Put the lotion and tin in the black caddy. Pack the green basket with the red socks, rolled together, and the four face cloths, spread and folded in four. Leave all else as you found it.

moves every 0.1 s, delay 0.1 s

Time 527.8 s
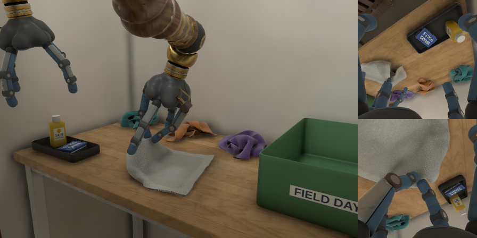C514 R481564448466593513413464532001t500491680i616500677m500512681r385500677e479475341 L407531452511598517407504537180t500600679i599500679m500401679r400500679e316453378

R509496496502500504500
R507497496501500503500
R505498497500500503500
R503499498
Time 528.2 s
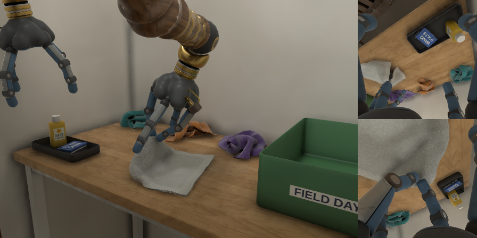C514 R485563446460590516415457531001t500491680i616500677m500512681r385500677e479475340 L407531452511598517407504537180t500600679i599500679m500401679r400500679e316453378

hold
hold
hold
hold
hold
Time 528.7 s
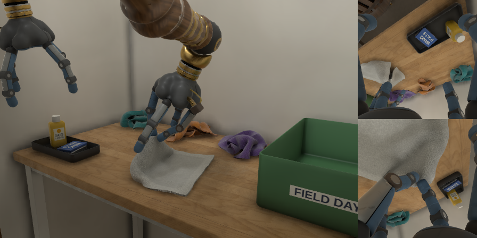C514 R485563446459590515416456531001t500491680i616500677m500512681r385500677e480475340 L407531452511598517407504537180t500600679i599500679m500401679r400500679e316453378

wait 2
R502500498501500501500
R505501497
R508502496501500502500
R510503495502500504500
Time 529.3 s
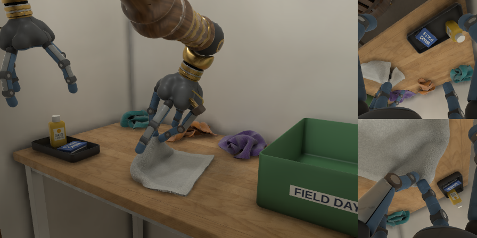C514 R487563446458589516416455531001t500491680i616500677m500512681r385500677e480475340 L407531452511598517407504537180t500600679i599500679m500401679r400500679e316453378

R512504494502500504500
R513504494501500504500
R513504494501500504500
R513505495502500504500
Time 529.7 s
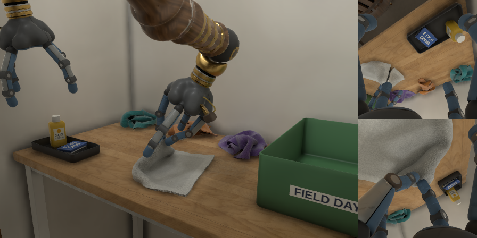C514 R492565444452586518419449530001t500491680i616500677m500512681r385500677e481475341 L407531452511598517407504537180t500600679i599500679m500401679r400500679e316453378

R512506494502500504500
R511506494501500503500
R511507495501500503500
R511508495501500503500
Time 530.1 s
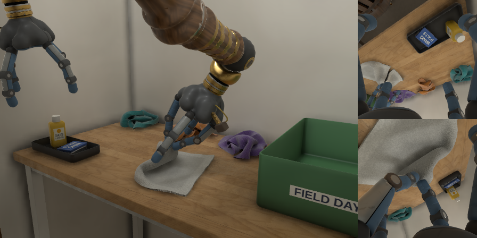C514 R497568442447583520422444528001t500491680i616500677m500512681r385500677e484475343 L407531452511598517407504537180t500600679i599500679m500401679r400500679e316453378

R511509495501500503500
R511508495501500502500
R510508495501500502500
R508509495
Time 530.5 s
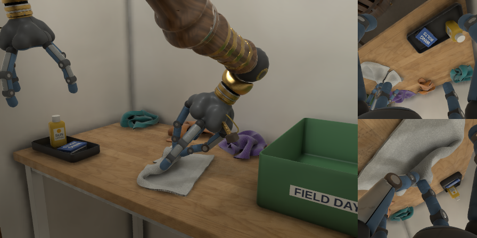C514 R502572440444580521425440527001t500491680i616500677m500512681r385500677e487474346 L407531452511598517407504537180t500600679i599500679m500401679r400500679e316453378

R507510496500501501500
R506509497
R505507498500500500500
R503505498
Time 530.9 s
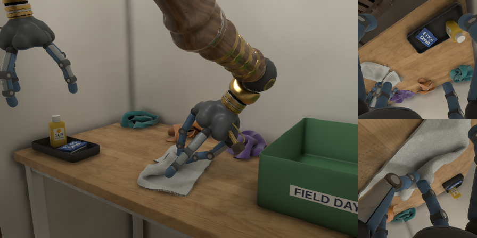C514 R504575439442579522426438528001t500491680i616500677m500512681r385500677e490474348 L407531452511598517407504537180t500600679i599500679m500401679r400500679e316453378

hold
hold
hold
R501499499
R502499498t500505496i508500496m500490494r492500496
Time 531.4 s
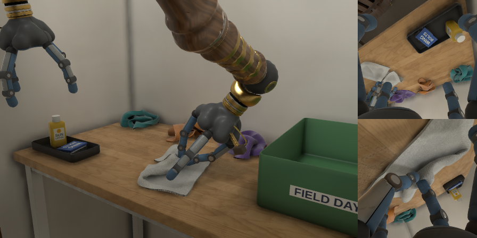C514 R505577439443579522426439528001t500491680i616500677m500512681r385500677e491474349 L407531452511598517407504537180t500600679i599500679m500401679r400500679e316453378

R503499498t500496498i517500491m500500497r483500491
R503499498t500488500i523500487m500506498r473500483
Rt500490500i520500487m500508499r478500484
R502499498t500493500i514500489r486500489
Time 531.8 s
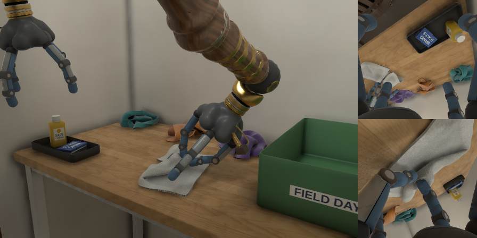C514 R506577439443579522426439528011t500484679i635500666m500514678r363500665e491474349 L407531452511598517407504537180t500600679i599500679m500401679r400500679e316453378

Ri508500493
Rt500500499m500501500
Rt500501500
hold
R500499499t500497500m500503500
R503496498500500499500t500497500
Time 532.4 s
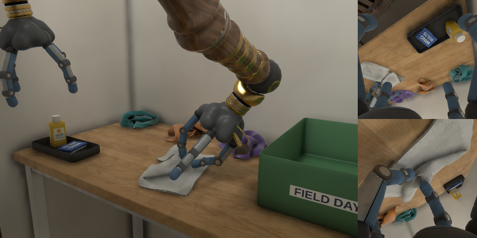C514 R507577438443579522426439528019t500481679i646500658m500520679r354500657e491474349 L407531452511598517407504537180t500600679i599500679m500401679r400500679e316453378

R507494497500500498500
R510492495499500496500
R510490494498500495500
R507489496497500493500
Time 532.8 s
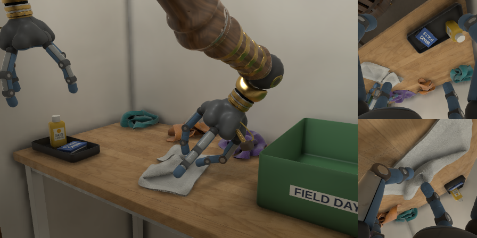C514 R510574437445581521424441528025t500478679i646500657m500522679r354500657e490474348 L407531452511598517407504537180t500600679i599500679m500401679r400500679e316453378

R504490498496500491500
R500491500496500490500
R497491500496500489500
R496491501497500489500
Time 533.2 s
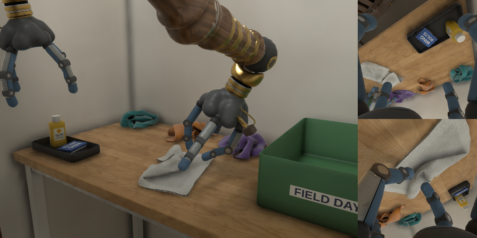C514 R512570436456588517417453531025t500478679i646500657m500523679r354500657e486474344 L407531452511598517407504537180t500600679i599500679m500401679r400500679e316453378

R496491500497500490500
R496492500496501491500
R496493501496502492500
R495495501497505494500
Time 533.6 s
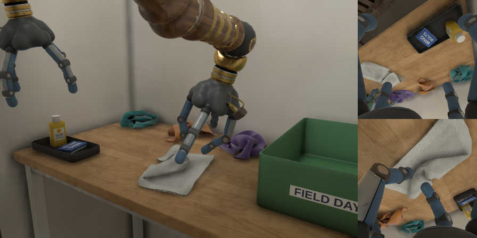C514 R511567437470594513412467533025t500478679i646500657m500523679r354500657e482475341 L407531452511598517407504537180t500600679i599500679m500401679r400500679e316453378

R494497501497508496500
R494498501497510497500
R494498501498510498500
R494499501498510498500
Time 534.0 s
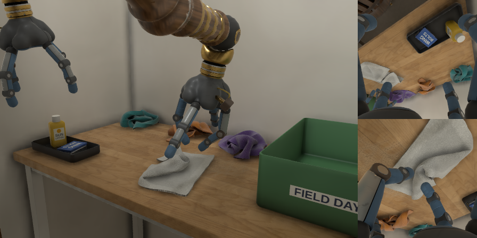C514 R509565438480597510414477546025t500478679i646500657m500523679r354500657e480475339 L407531452511598517407504537180t500600679i599500679m500401679r400500679e316453378

R494499501498511498500
R494499501498511498500e494500499
R494499501498510498500e494500500
R494498501498511498500
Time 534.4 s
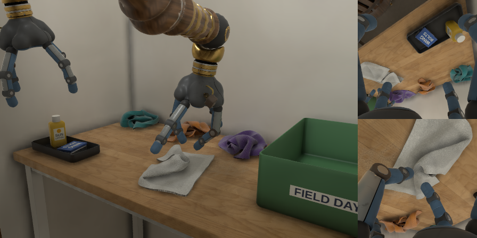C514 R506565438484598509422482560025t500478679i646500657m500523679r354500657e478475338 L407531452511598517407504537180t500600679i599500679m500401679r400500679e316453378

R494498502498511498500
R494498502498510498500
R495498501498510498500
R494499501498510498500
